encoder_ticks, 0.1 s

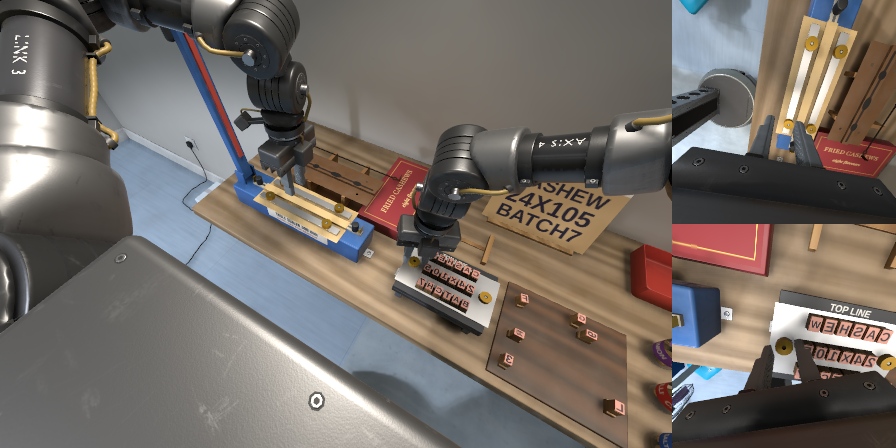R joints 104 -12 -122 89 -55 14 -12, 472 45 89, 0 0 -100, 39 -92 0, 30. L joints 122 49 -121 126 -73 13 73, 431 330 209, 0 0 -100, 100 -1 0, 27. Torso joints 766. Base. Camera 114 38 625, 52 31 -80, 51 -86 0
3230,1914,656,3059,1422,2209,1917,30,3433,2600,673,3483,1218,2194,2880,27,766,0,0,2048

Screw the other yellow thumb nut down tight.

3228,1912,653,3056,1424,2210,1558,30,3433,2600,672,3483,1218,2194,2880,27,766,0,0,2048
